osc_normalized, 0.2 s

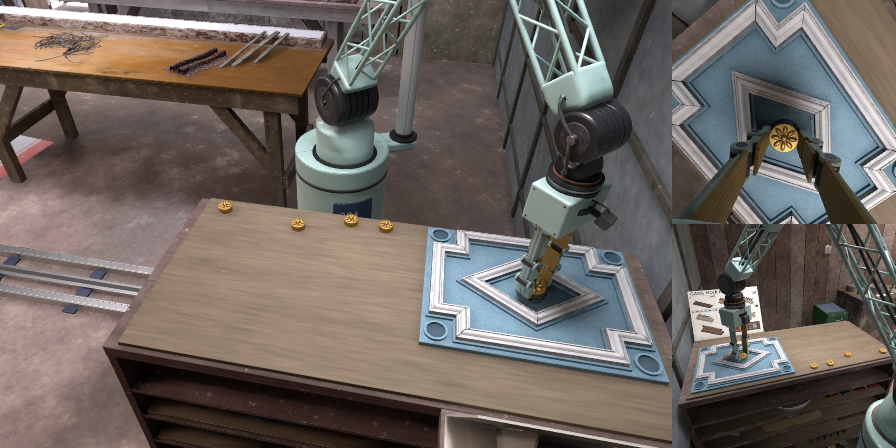R 708 207 61, 0 0 -100, 32 -95 0, 48. Base. Camera 1277 -378 786, -74 21 -64, 26 96 1

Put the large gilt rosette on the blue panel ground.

[0.000, 0.000, -0.028, 0.000, 0.000, 0.000, 0.57, 0.000, 0.000, 0.000]
